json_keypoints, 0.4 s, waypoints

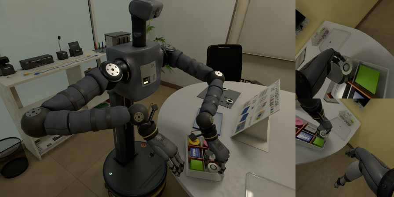R 440 -281 175, 0 0 -100, 97 26 0, 96, tips 15 -12 123, 21 106 124, 4 106 125, -13 107 122, -28 104 102. L 572 -67 47, 0 0 -100, -98 18 0, 31, tips 15 -15 124, 15 -77 125, 6 -45 63, -10 -42 56, -22 -41 51. Base. Camera 653 -647 705, -55 66 -52, 76 65 2
{"right": {"points": [440.0, -280.6, 294.8, 384.2, -295.7, 174.7, 496.2, -265.7, 174.9], "thumb": [14.9, -12.0, 123.1], "index": [21.1, 105.6, 124.2], "middle": [3.9, 106.3, 125.3], "ring": [-12.5, 106.7, 121.6], "little": [-28.1, 104.4, 102.2]}, "left": {"points": [572.1, -67.5, 167.1, 546.9, -62.5, 47.2, 597.2, -71.8, 47.1], "thumb": [14.8, -14.7, 124.3], "index": [15.0, -77.1, 125.4], "middle": [6.3, -44.7, 63.0], "ring": [-10.0, -42.5, 56.1], "little": [-21.6, -41.2, 51.1]}, "base": [0.0, 0.0, 0.000]}

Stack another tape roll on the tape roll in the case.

{"right": {"points": [439.8, -280.4, 294.9, 384.1, -295.5, 174.8, 496.1, -265.6, 175.0]}, "left": {"points": [572.2, -67.7, 172.6, 545.9, -62.5, 52.7, 598.2, -72.2, 52.6], "thumb": [14.9, -13.6, 124.3], "index": [15.0, -79.0, 125.6], "middle": [6.3, -43.1, 69.8], "ring": [-10.0, -41.5, 59.1], "little": [-21.6, -40.2, 53.6]}, "base": [-0.1, 0.0, -0.001]}
